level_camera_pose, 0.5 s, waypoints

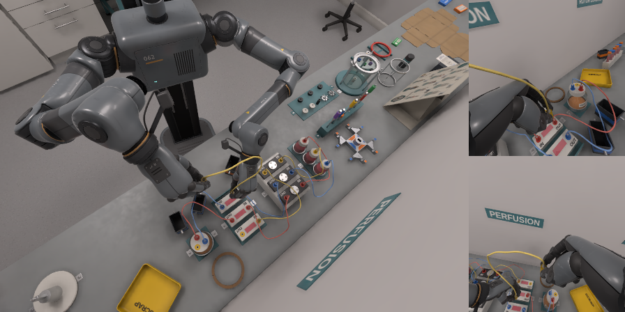R -51 480 149, 38 90 21, 45 2 -89, 0, tips 17 43 123, 25 63 127, 6 36 115, -14 43 56. L 40 773 200, -37 92 -14, -28 3 96, 0, tips 16 -42 121, 25 -62 125, 6 -45 120, -13 -41 57. Base. Camera 1780, 5 92 40, 100 -6 0
R487620287538590521545502411000t500500500i500500500m500500500r500500500 L510693300463592486472503596000t500500500i500500500m500500500r500500500 B500500500

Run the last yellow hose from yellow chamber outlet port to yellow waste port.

R482645271536590525554502416000t507539476i497458477m500497498 L517677297467592481454501589000t509459473i497533484m500516489
